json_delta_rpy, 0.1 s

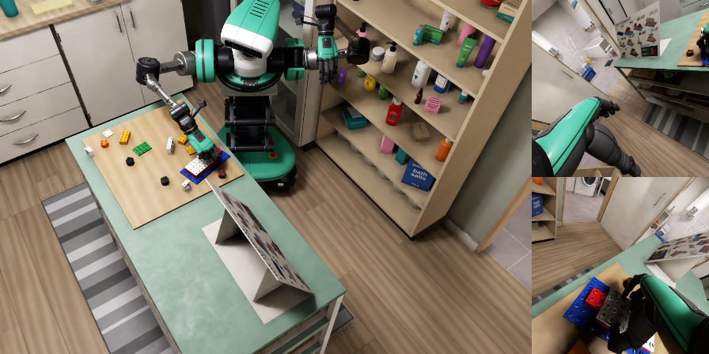R 635 -177 45, -5 2 -100, 69 73 -2, 36, tips 15 12 112, 15 81 112, 6 45 63, -11 43 56, -22 42 51. L 425 279 278, 1 0 -100, -100 0 -1, 96, tips 15 12 123, 21 -106 124, 4 -106 125, -13 -107 122, -28 -104 102. Base. Camera 1857 -52 1412, -63 5 -78, 7 100 1

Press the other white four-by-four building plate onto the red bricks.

{"right": {"position": {"x": 0.1, "y": 0.7, "z": -1.7}, "grip": 0.21}}
